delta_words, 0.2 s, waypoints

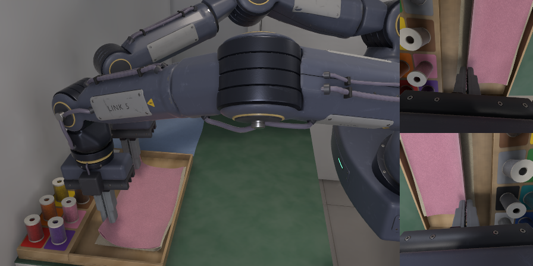R -138 526 777, 10 99 -1, -99 10 14, 2. L -161 527 609, 10 100 -1, 99 -10 -13, 2. Base. Camera 570, 0 50 86, 100 -1 0

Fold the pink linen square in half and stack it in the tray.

R left 2 down 1 tipaway 0 open 11 L left 2 tipaway 0 open 11 B500500500
